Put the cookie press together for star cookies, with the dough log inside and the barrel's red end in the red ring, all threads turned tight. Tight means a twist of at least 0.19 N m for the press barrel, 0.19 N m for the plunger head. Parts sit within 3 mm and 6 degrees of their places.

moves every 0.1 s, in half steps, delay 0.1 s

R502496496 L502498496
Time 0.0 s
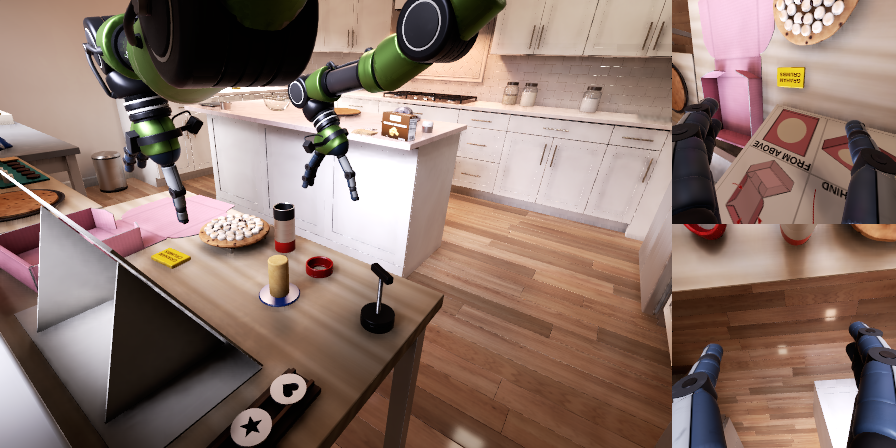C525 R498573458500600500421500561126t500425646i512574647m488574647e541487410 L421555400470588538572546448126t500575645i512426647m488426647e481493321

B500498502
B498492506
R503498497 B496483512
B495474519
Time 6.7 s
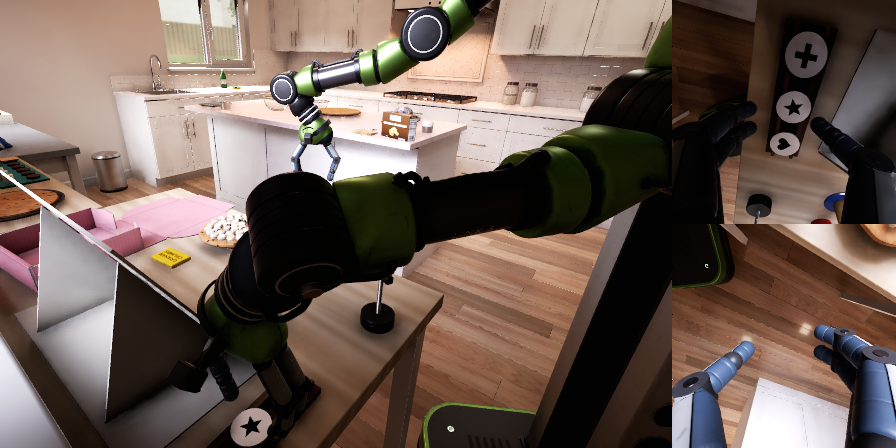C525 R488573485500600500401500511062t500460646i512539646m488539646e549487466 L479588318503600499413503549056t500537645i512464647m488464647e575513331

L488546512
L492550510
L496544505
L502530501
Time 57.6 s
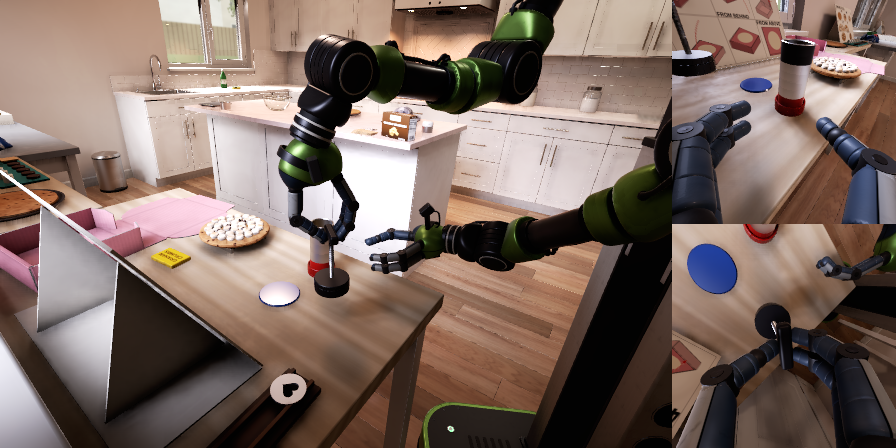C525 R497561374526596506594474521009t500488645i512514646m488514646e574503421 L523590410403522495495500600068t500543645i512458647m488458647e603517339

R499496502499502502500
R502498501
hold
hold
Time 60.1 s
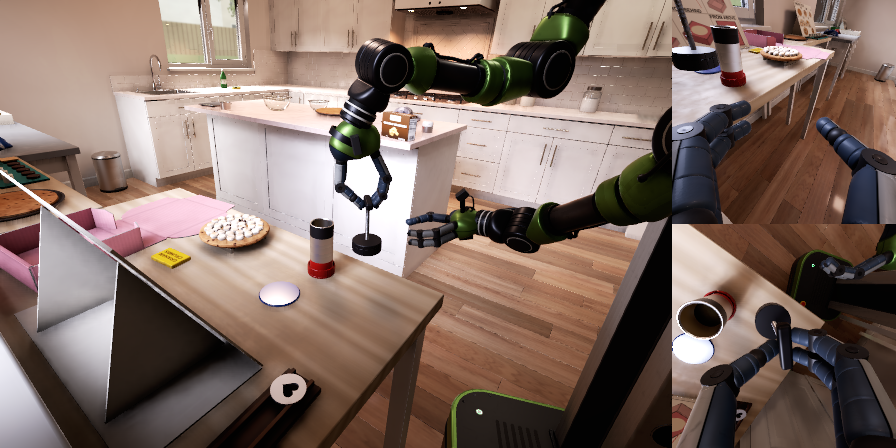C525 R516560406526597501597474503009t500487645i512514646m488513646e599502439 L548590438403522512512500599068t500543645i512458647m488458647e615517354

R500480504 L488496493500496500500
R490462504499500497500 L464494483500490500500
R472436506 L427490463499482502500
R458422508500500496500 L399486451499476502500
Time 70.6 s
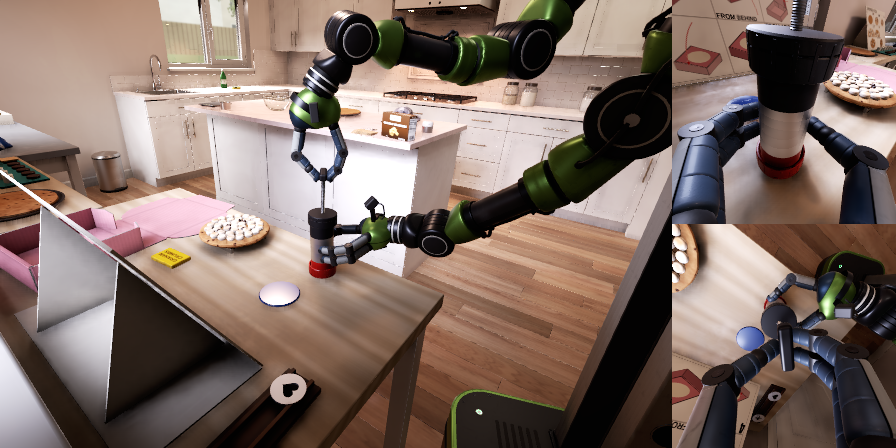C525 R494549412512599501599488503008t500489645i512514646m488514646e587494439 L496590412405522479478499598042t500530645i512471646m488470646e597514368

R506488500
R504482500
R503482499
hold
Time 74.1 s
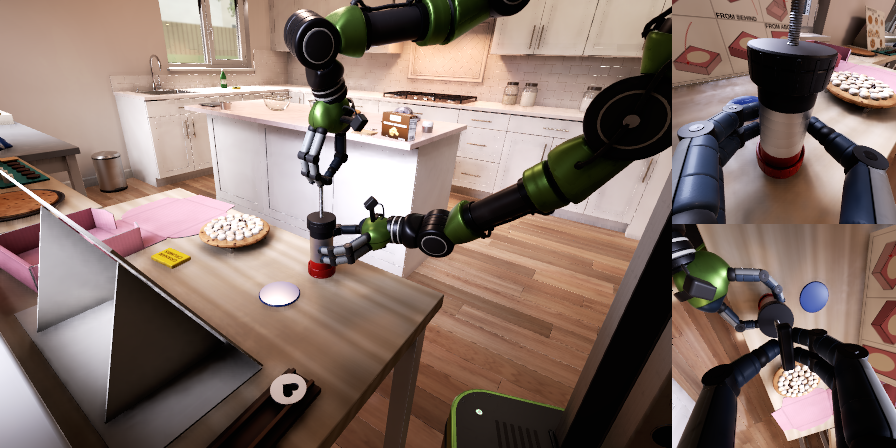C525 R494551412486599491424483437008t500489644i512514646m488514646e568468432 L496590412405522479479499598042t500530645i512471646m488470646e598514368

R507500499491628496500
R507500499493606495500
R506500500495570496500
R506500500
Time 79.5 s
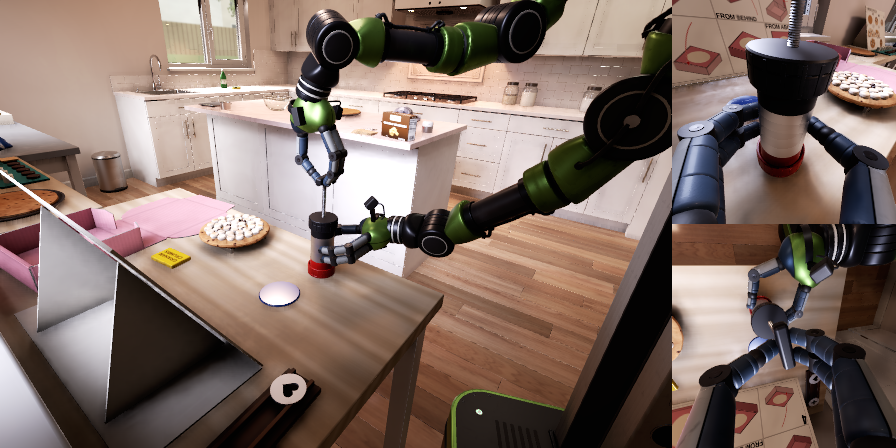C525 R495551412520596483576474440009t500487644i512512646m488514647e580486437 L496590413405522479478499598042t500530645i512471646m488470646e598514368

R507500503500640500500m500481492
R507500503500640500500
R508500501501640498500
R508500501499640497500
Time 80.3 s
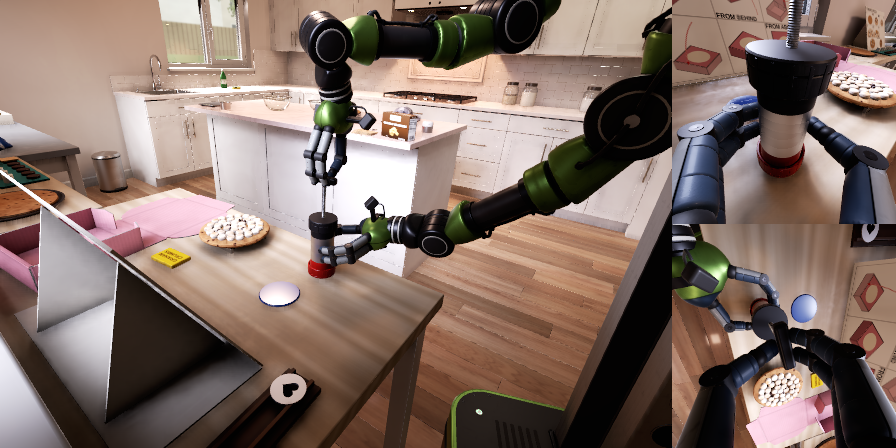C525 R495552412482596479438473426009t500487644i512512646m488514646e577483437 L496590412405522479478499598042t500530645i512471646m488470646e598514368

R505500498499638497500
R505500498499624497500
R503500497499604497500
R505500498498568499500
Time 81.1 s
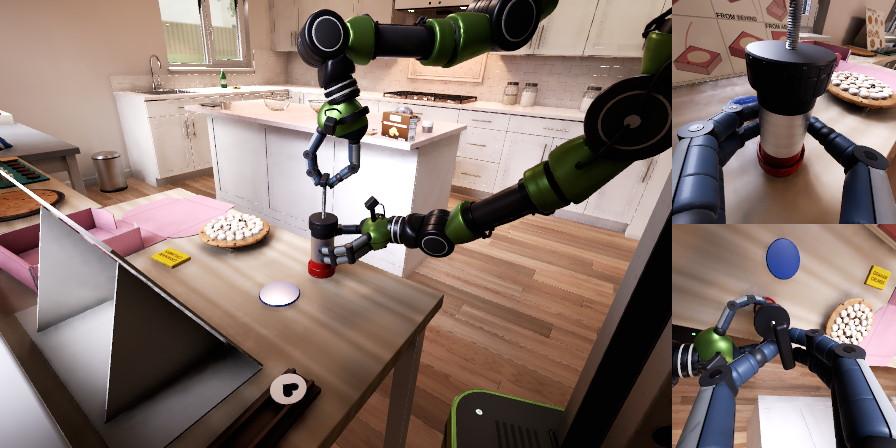C525 R496552412475597506406474521009t500487644i512511646m488514646e576482437 L496590412405522479479499598042t500530645i512471646m488470646e598514368

R497500501500496496500t500515493i500489495m500486494
R497496501502490490500t500505498i500496498m500495498
R497488501502482490500t500499500i500501500m500501500
R497480501501474492500t500498500i500502500m500502500
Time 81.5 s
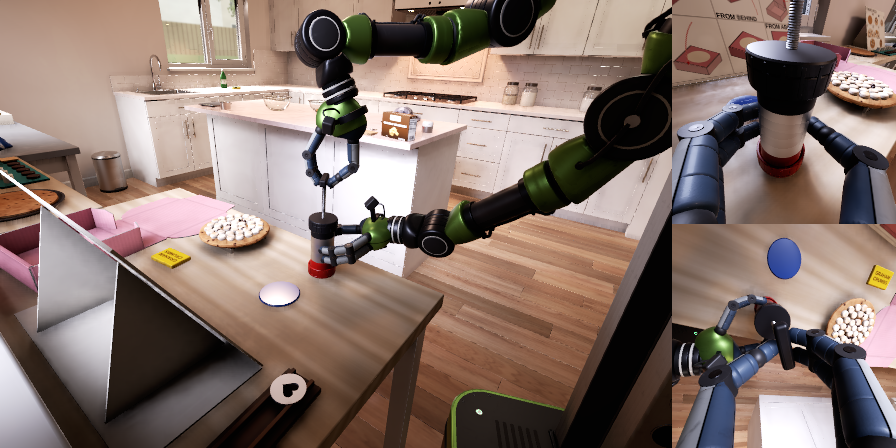C525 R496552412477597505405477520009t500486644i512512646m488514646e574479437 L496590413405522479479499598042t500530645i512471646m488470646e598514368

R497470503499458493500t500497500i500503500m500504500
R497464503499442493500t500497500i500504500m500504500
R498466504497418492500t500495500i500506500m500504500
R498472504494398493500t500495500m500503500
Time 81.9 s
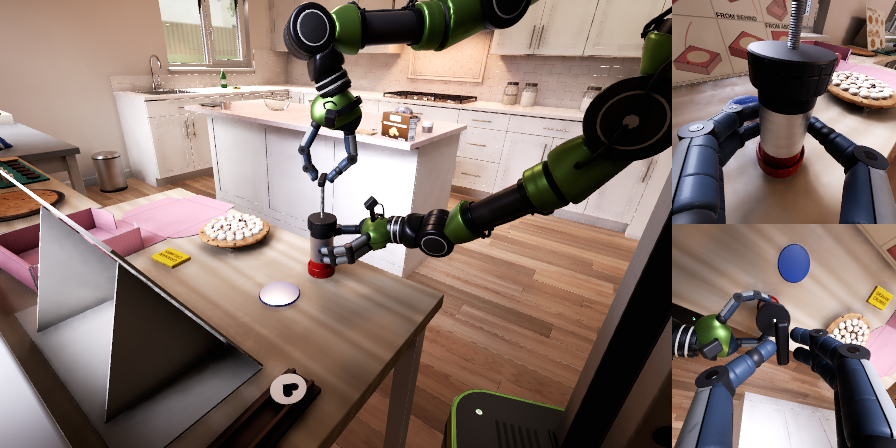C525 R494548412481598501402481499016t500483645i512515646m488517646e569472435 L496590413405522479478499598042t500530645i512471646m488470646e598514368

R500482504491376496500t500497500
R502490505487362499500
R506496507488354504500
R507496505487352505500
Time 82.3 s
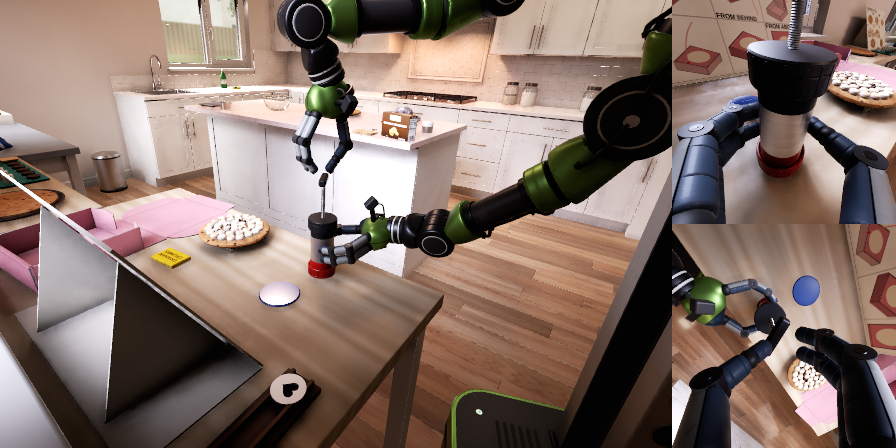C525 R493545412488598486422482440024t500479645i512520646m488520646e568469434 L496590412405522479478499598042t500530645i512471646m488470646e598514368

R507498505489350506500
R505498504492350508500
R504498502494350508500
R504500502496350509500
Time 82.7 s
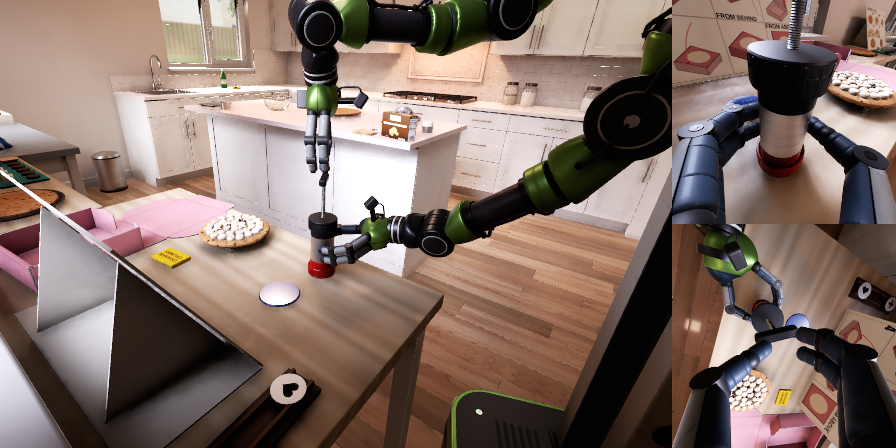C525 R494545412503597474494474404025t500479645i512520646m488520646e574479436 L496590413405522479478499598042t500530645i512471646m488470646e598514368

R502502501497356507500
R502508501498364506500
R502516501498384504500
R503524499498404504500
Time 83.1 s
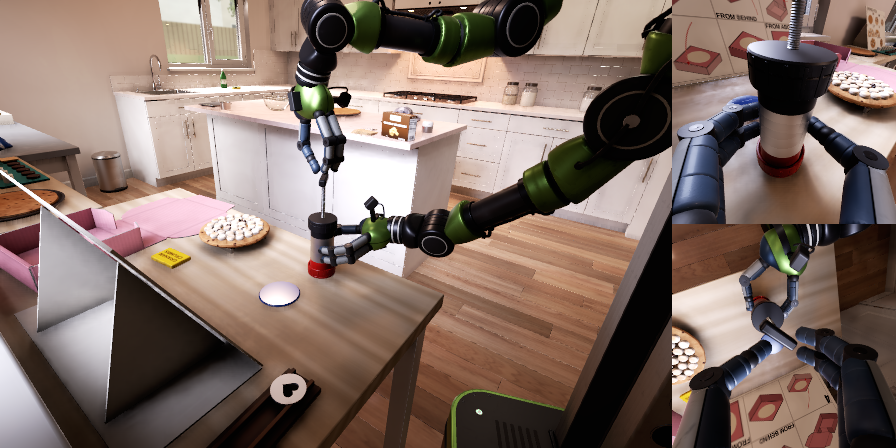C525 R494545412519596482569473433025t500479645i512520646m488520646e578485437 L496590413405522479478499598042t500530645i512471646m488470646e598514368

R503528499498428504500
R503528499499446502500
R502520501499468502500
hold
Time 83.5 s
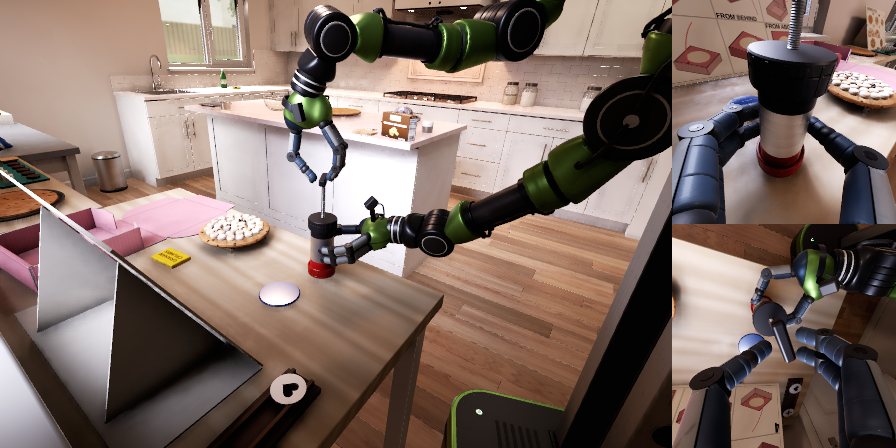C525 R494550412525597492593474473025t500479645i512520646m488520646e579486438 L496590413405522479478499598042t500530645i512471646m488470646e598514368

hold
hold
R504498500500500500500
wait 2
Rt500503500i500496500m500496500
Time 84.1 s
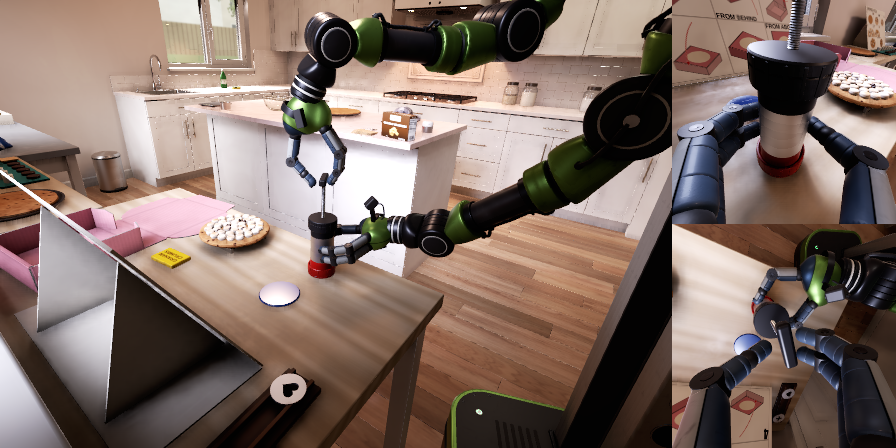C525 R494551412525597494594474479025t500479645i512520646m488520646e580486438 L496590413405522479478499598042t500530645i512471646m488470646e598514368

R504498502
R504498502500502500500t500503500i500496500m500496500
R506498502500504500500t500503500i500496500m500496500
R504498502500506500500t500503500i500496500m500496500
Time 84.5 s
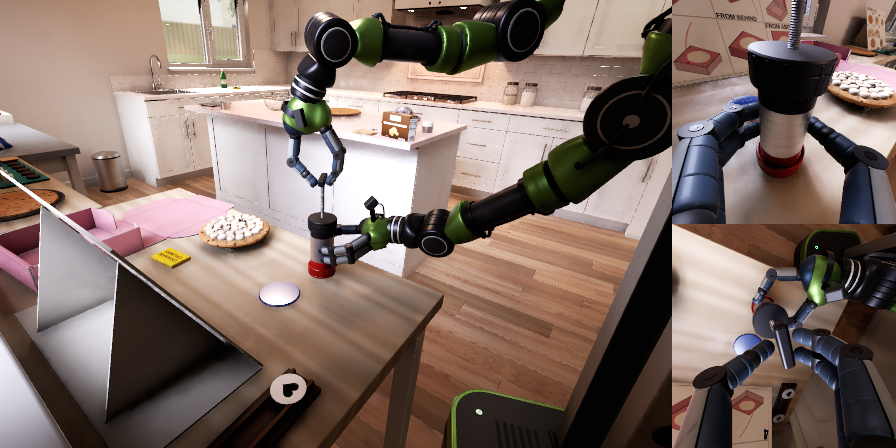C525 R494551412525597494594474479018t500482645i512517646m488517646e580486438 L496590413405522479478499598042t500530645i512471646m488470646e598514368

R504498502500510500500t500503500i500496500m500496500
R504498502500520500500t500503500i500496500m500501500
R504498502500532500500t500498501i500496501
R506498502500554500500i500496500
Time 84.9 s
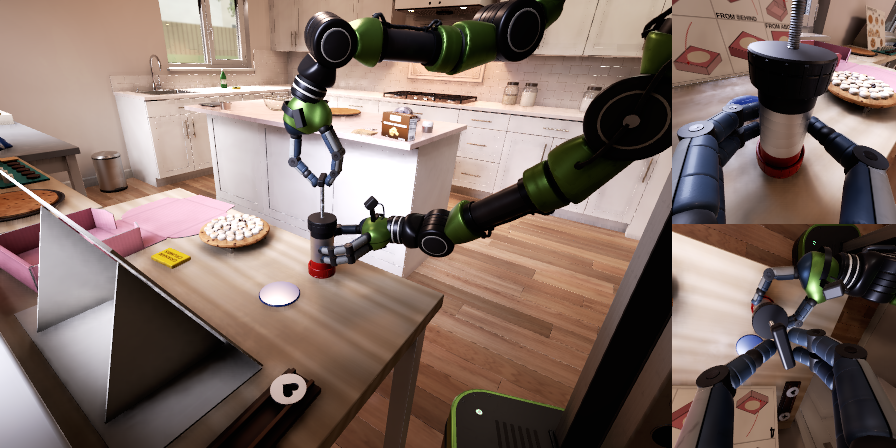C525 R494551412525597492592474472013t500484645i512512646m488516647e579486438 L496590413405522479478499598042t500530645i512471646m488470646e598514368

R506500502500576500500t500498500i500495500m500499500
R505502504500602500500i500494500
R505502504500622500500i500495500
R507502505500634500500t500509497i500495497m500492497
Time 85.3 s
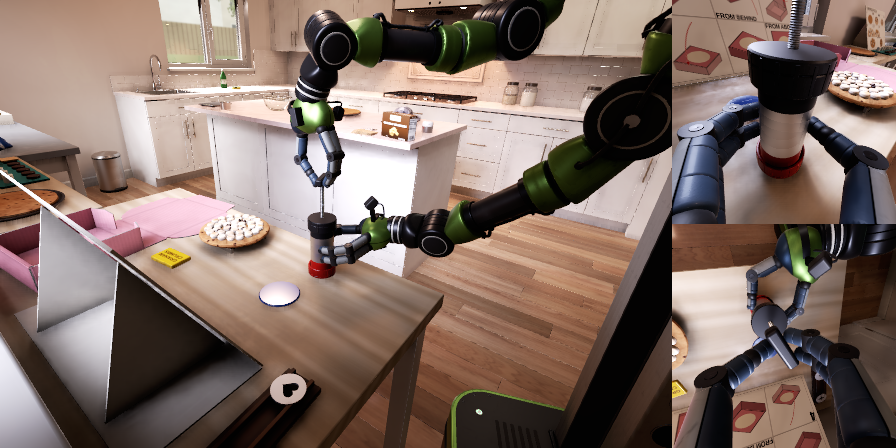C525 R494552412519596481571473434015t500481646i512508647m488518647e579486437 L496590413405522479478499598042t500530645i512471646m488470646e598514368

R507500503501640498500t500517493i500490494m500486494
R507500503501640498500t500523489i500486491m500481492
R508498501501642498500t500521490i500485492
R508498501501640498500t500520491i500484492
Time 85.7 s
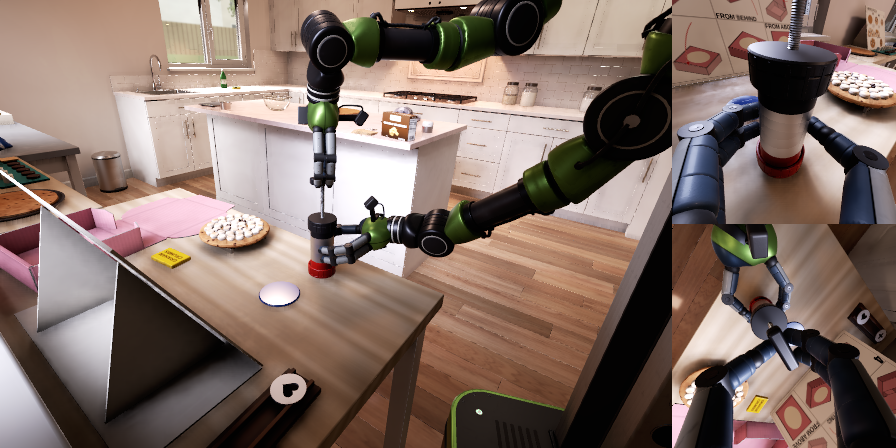C525 R495552412500596473502473404010t500484644i512507646m488516646e578484437 L496590413405522479478500598042t500530645i512471646m488470646e598514368

R506496500501642498500
R506498500499640497500
R506496500499642497500
R507498499499640497500
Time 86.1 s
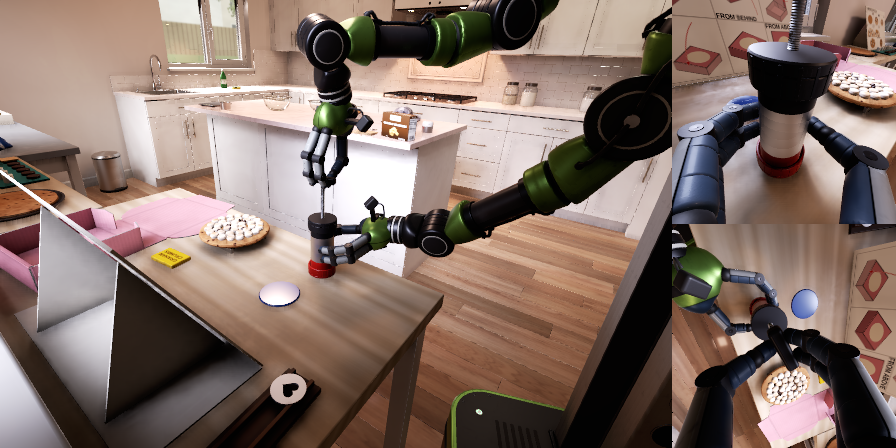C525 R495552412481596481431473433010t500484644i512507646m488516646e576481436 L496590413405522479478499598042t500530645i512471646m488470646e598514368

R505496498501638498500
R505498498501624498500
R504496500498604499500
R506498500498568499500
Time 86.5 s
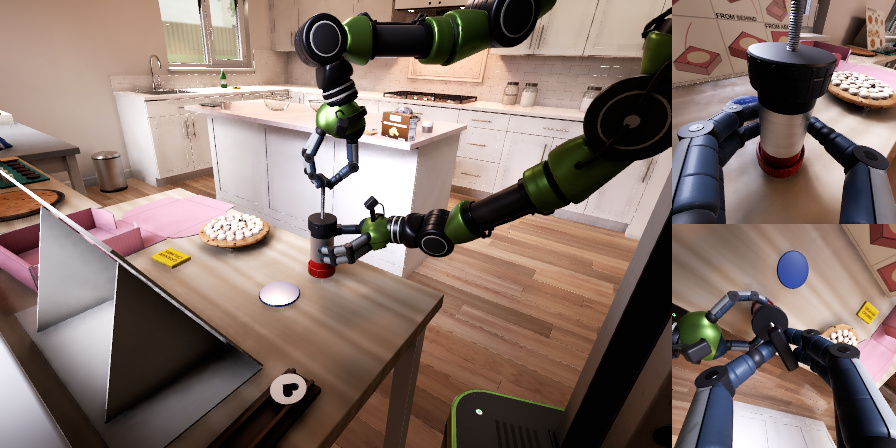C525 R495552412474596500404474499010t500484644i512507646m488515646e575480437 L496590413405522479478499598042t500530645i512471646m488470646e598514368

R506498502498536499500
hold
hold
hold
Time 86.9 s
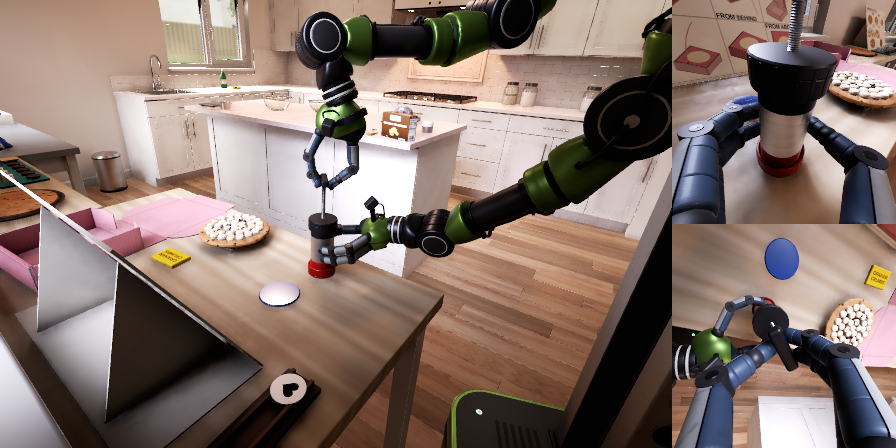C525 R495552412475597505406474521010t500484644i512507646m488515646e575481437 L496590413405522479478499598042t500530645i512471646m488470646e598514368

R502496501502496496500t500514494i500487494m500487495
R502492501502490490500t500505498i500496498m500496498
R503484499503482488500t500499500i500501500m500501500
R502476501502474490500t500498500i500502500m500502500
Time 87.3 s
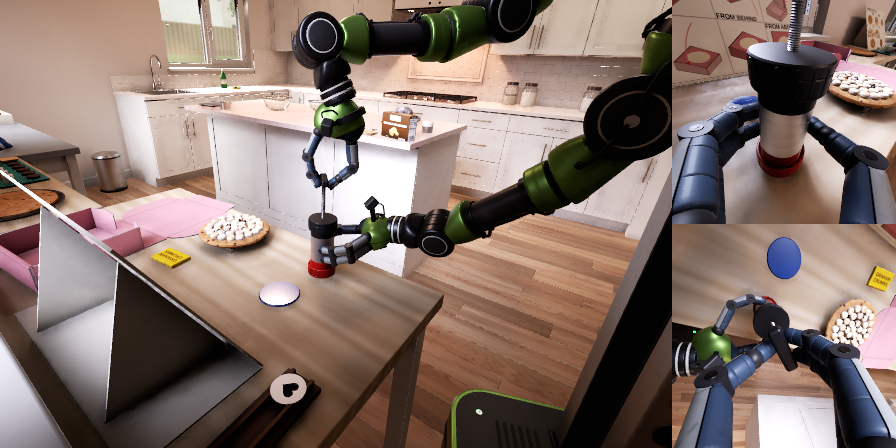C525 R495552412478597505404477518011t500483644i512508646m488515646e573478437 L496590413405522479478499598042t500530645i512471646m488470646e598514368

R502468501501460492500t500497500i500503500m500504500
R501464503499442491500t500497500i500503500m500504500
R501466503495418491500m500502500
R500472504493398491500i500508500m500501500
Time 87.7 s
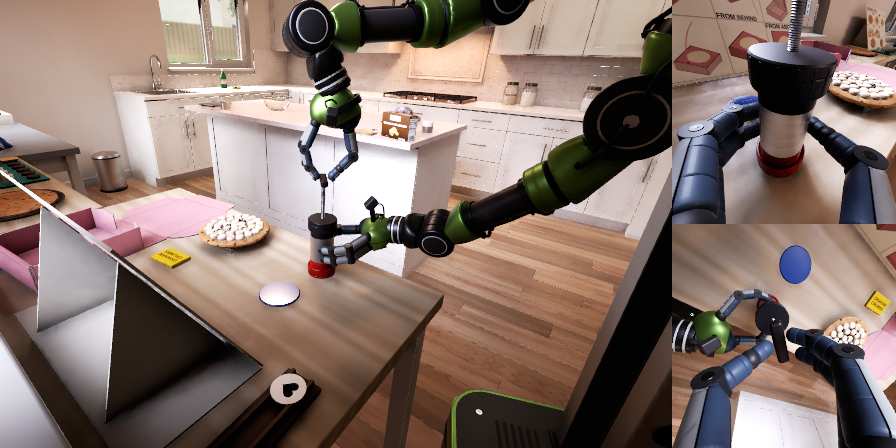C525 R494548412482598501402482493018t500480644i512512646m488519646e569472435 L496590413405522479478499598042t500530645i512471646m488470646e598514368

R502482505492378494500t500500501i500508500
R502488505489364500500t500500501i500507500m500501501
R507496505486354503500t500499501
R507498505487350505500
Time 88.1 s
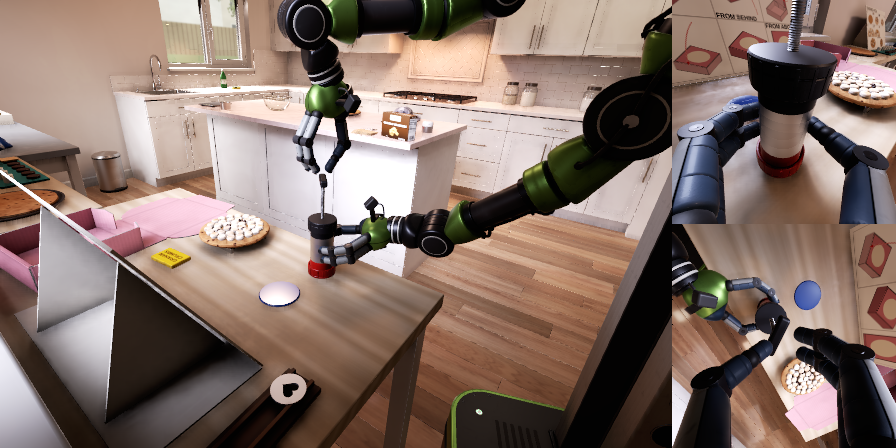C525 R494545412490598484429482432023t500479645i512519646m488520646e568469434 L496590413405522479478499598042t500530645i512471646m488470646e598514368

R507498505489350506500
R505498504491350507500
R506498502493350506500
R504498502495350507500
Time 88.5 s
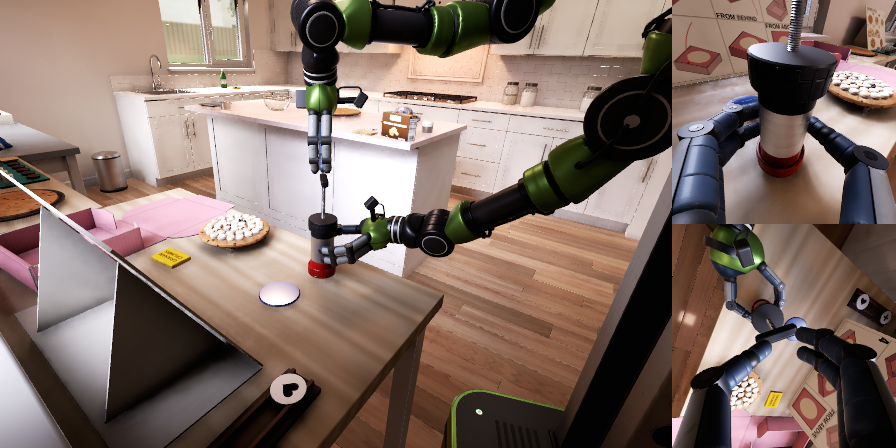C525 R494545412506597474505474404025t500479645i512520647m488520647e574479435 L496590413405522479478499598042t500530645i512471646m488470646e598514368

R504502500497356507500
R502506501497364507500
R503516499498384506500
R502524501498404504500
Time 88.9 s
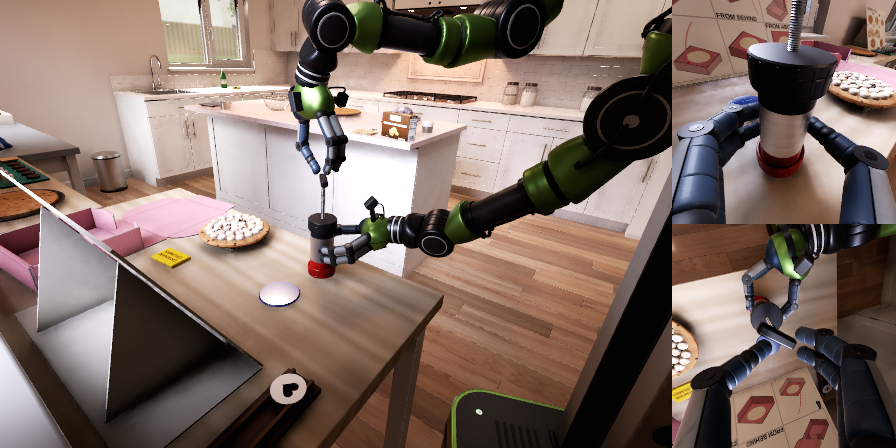C525 R495546412521596484575473439025t500479645i512520647m488520647e579485437 L496590413405522479478499598042t500530645i512471646m488470646e598514368

R503528499499428502500
R502528501499446502500
R502520501499468502500
R504510502499484502500
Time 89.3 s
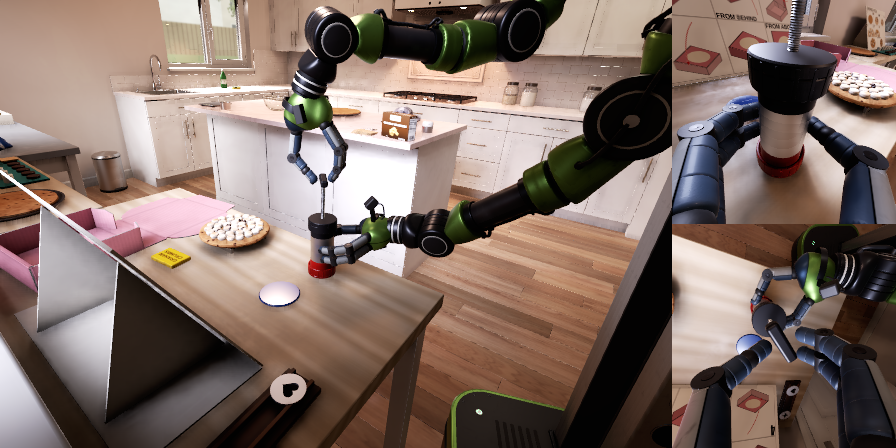C525 R494550412525597493593474475025t500479645i512520647m488520647e580486438 L496590413405522479478499598042t500530645i512471646m488470646e598514368

hold
hold
hold
Rt500505500i500495500m500494500
R503500499500502500500
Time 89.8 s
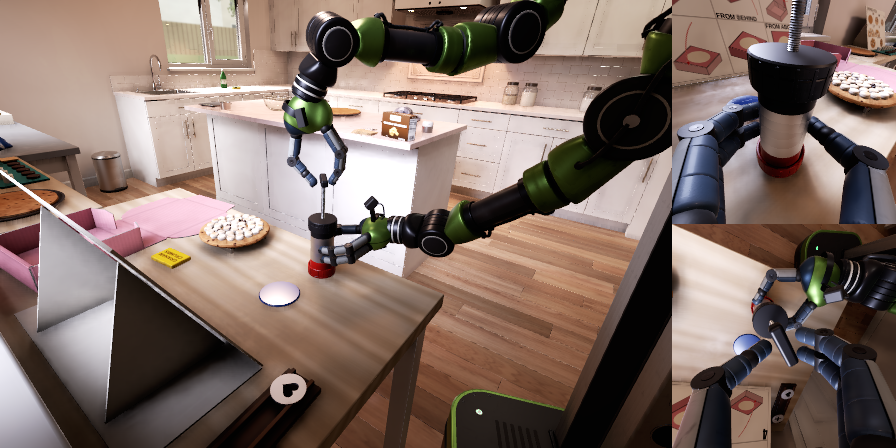C525 R494551412525597494595475480025t500479645i512520647m488520647e580487438 L496590413405522479478499598042t500530645i512471646m488470646e598514368

Rt500505500i500495500m500494500
R504498500500504500500t500501500i500495500m500499499
R504498502500506500500t500499500i500495500m500499499
R504498502500512500500i500495500
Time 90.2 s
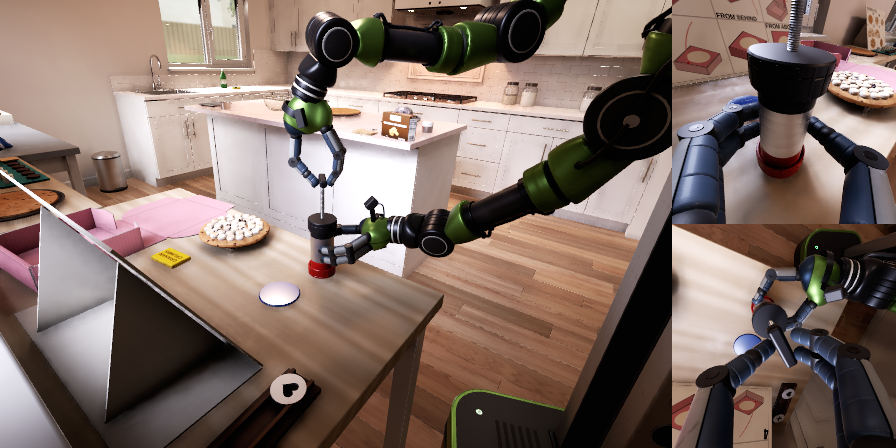C525 R494551412525597494594474479016t500482646i512515647m488517647e580487438 L496590413405522479478499598042t500530645i512471646m488470646e598514368

R503498503500522500500i500495500
R504498502500534500500i500495500
R506500502500558500500i500495500
R506500502500582500500t500501500i500497500
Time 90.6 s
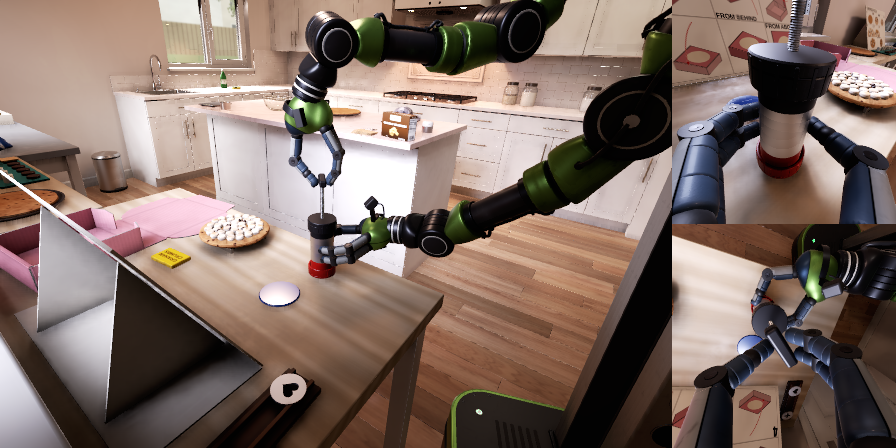C525 R494551412524597491591474469015t500481646i512509647m488518647e580486438 L496590413405522479478499598042t500530645i512471646m488470646e598514368

R507500505500610500500t500509497i500495498m500493498
R507502505500630500500t500517493i500489494m500486495
R507502505500644500500t500523489i500484491m500481492
R506500502500650500500t500521490
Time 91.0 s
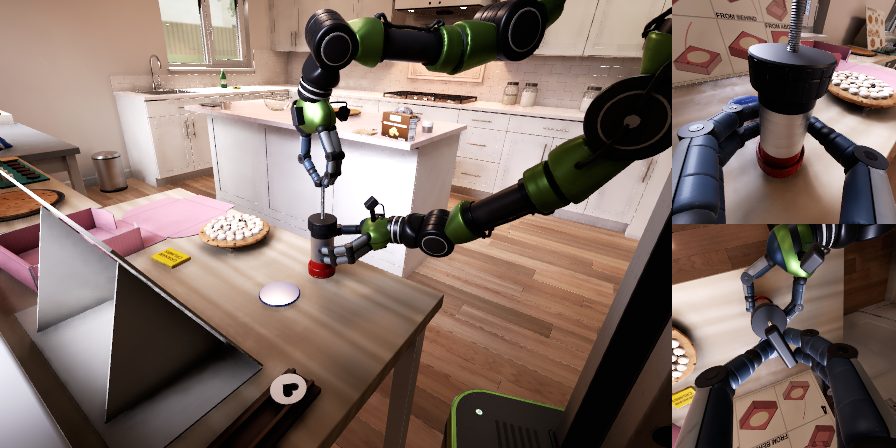C525 R495552412516596479561474425012t500483645i512507647m488517647e579486437 L496590413405522479479499598042t500530645i512471646m488470646e598514368

R506498500501652498500i500483492m500483493
R508498501501652498500
R508498501501650498500i500483491
R508498501500650500500
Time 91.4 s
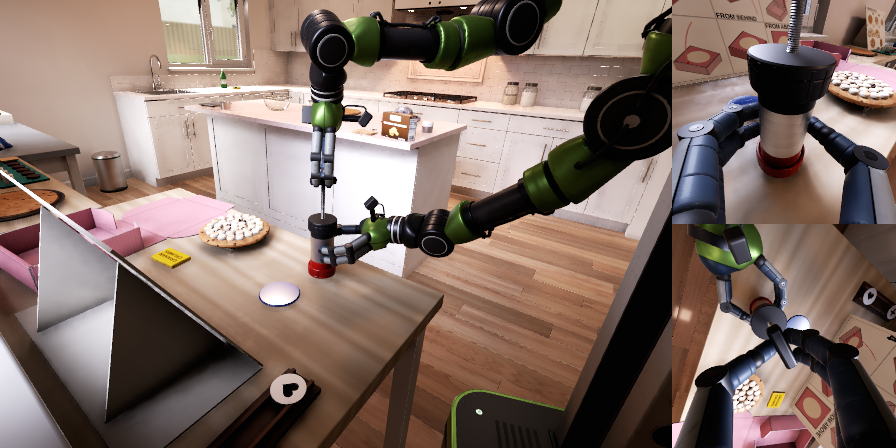C525 R495552412494596474482473405010t500484644i512507646m488515646e577483436 L496590413405522479478499598042t500530645i512471646m488470646e598514368

R507498499498650499500
R507498499498652499500
R505498498498652499500
R505498498499648497500
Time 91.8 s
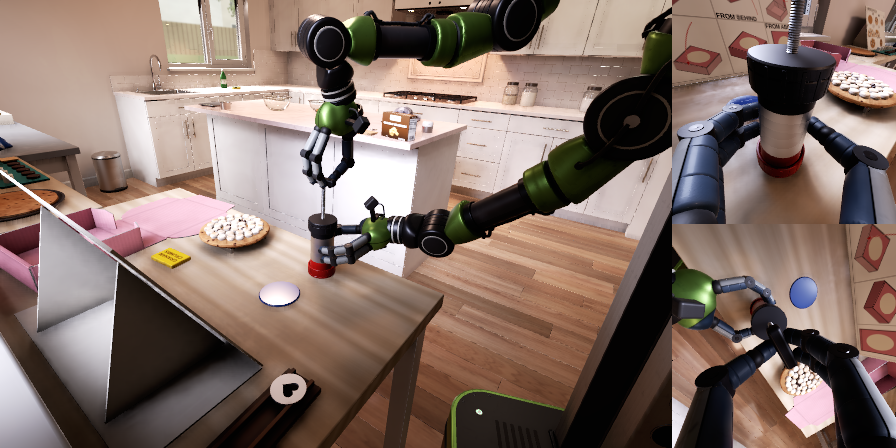C525 R495552412476596487416473453010t500484644i512507646m488515646e576482436 L496590413405522479478499598042t500530645i512471646m488470646e598514368

R505498498499634497500
R504498500498612499500 Lt500480495m500519495
R504498500498574499500
hold
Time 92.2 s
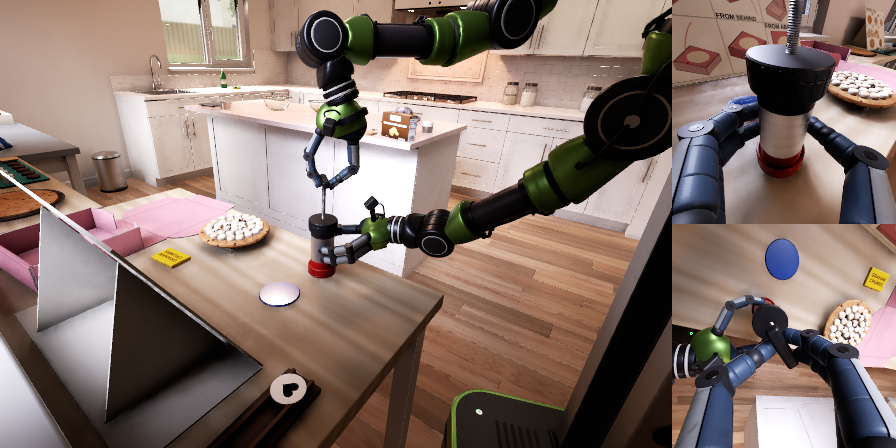C525 R495552412475596508407474526010t500484644i512507646m488516646e575481437 L496590413405522480479499598042t500530645i512471646m488470646e598514368

hold
R502498501497504501500
hold
hold
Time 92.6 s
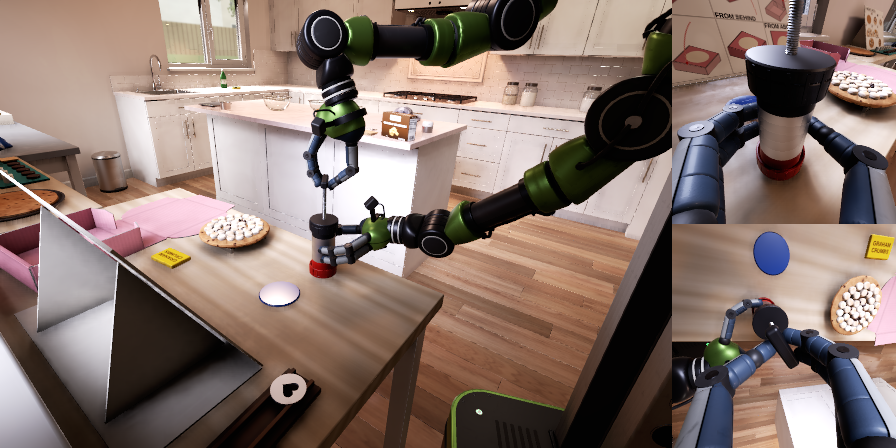C525 R495552412477597511412474540011t500484644i512507646m488517646e576482437 L496590413405523480479499598042t500529645i512471646m488470646e598514368

R502498501499510502500
R502498501499516502500
R502498501500524500500
R503498499500524500500
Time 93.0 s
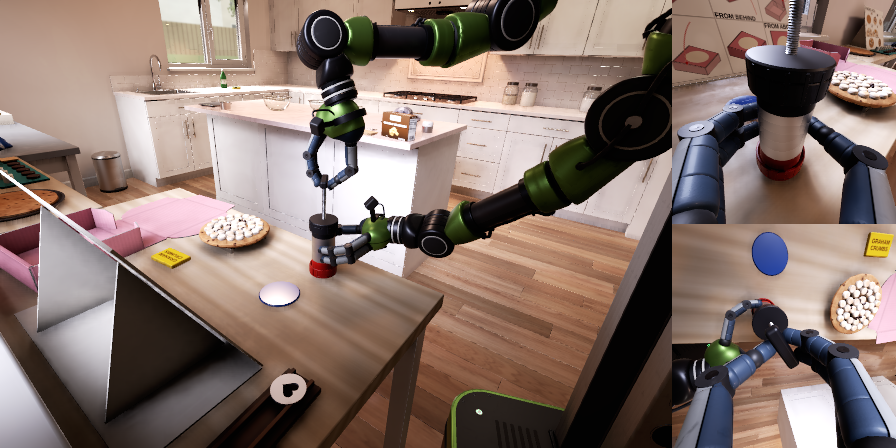C525 R495552412477597512414474543011t500484644i512507646m488517646e576482437 L496590413405523480479499598042t500529645i512471646m488470646e598514368

R503498499500520500500
Rt500519492m500481493
R504498502
hold
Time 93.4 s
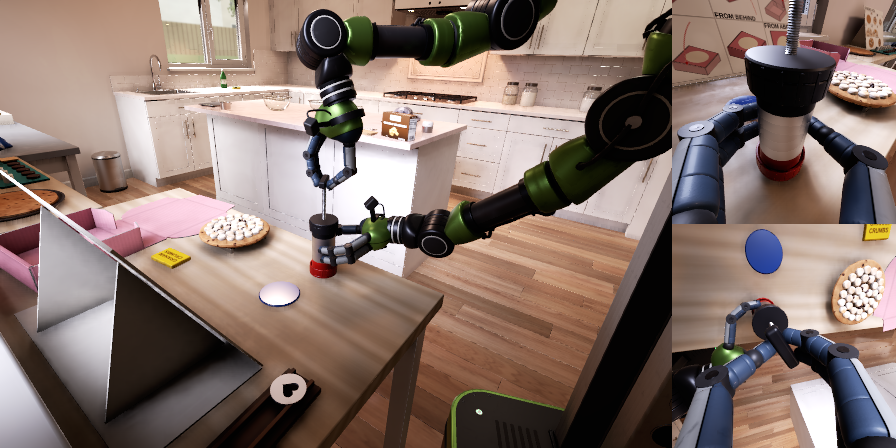C525 R495552412478597515419474552011t500484644i512507646m488517646e575481437 L496590413405523480479499598042t500529645i512471646m488470646e598514368

hold
hold
Rt500510496i500492496m500490496 Lt500490498i500510498m500510498
Rt500500499i500499500m500499500 Lt500501500i500501500m500501500
Rt500498500i500501500m500501500 Lt500502500i500499500m500499500
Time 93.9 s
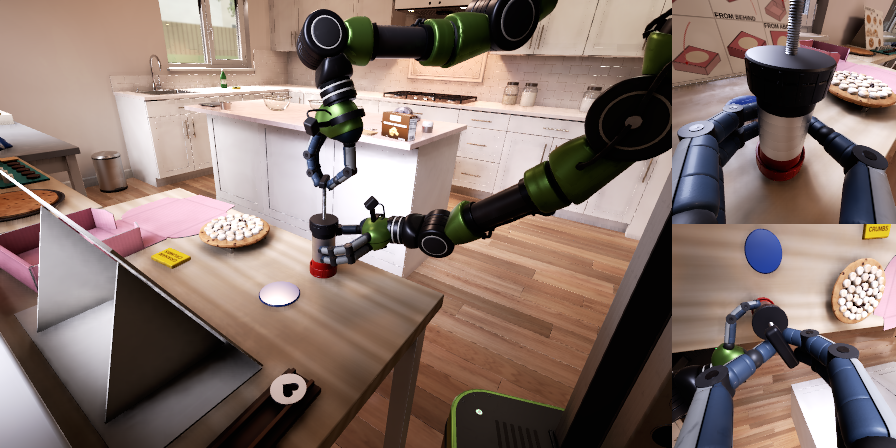C525 R495552412478597515419474552011t500484644i512507646m488517646e576482437 L496590413405523480479499598042t500529645i512471646m488470646e598514368

Rt500498500i500503500m500503500 Lt500503500i500498500m500498500
Rt500497500i500504500m500504500 Lt500503500i500496500m500497500
Rt500494501i500510500m500506500 Lt500508500i500492500m500493500
Rt500494501i500512500m500504500 Li500493500
